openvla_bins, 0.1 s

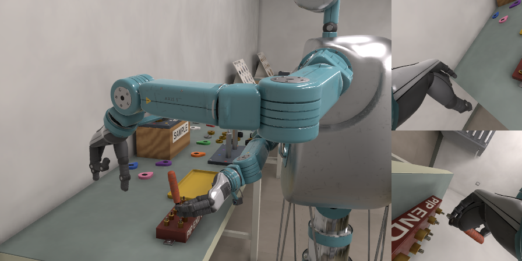R -36 198 991, -96 29 2, 4 21 -98, 4, tips 15 37 124, 20 55 125, 3 56 124. L -183 104 843, 0 97 25, 79 15 -59, 51, tips 15 -1 125, 15 -92 125, 6 -44 74. Base. Camera 517, 0 -97 -25

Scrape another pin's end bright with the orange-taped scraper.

128 131 129 128 128 128 0 128 128 128 128 128 128 128 128 128 128 128 128 128 128 128 136 128 128 128 128 128 128 128 128 128 128 128 128
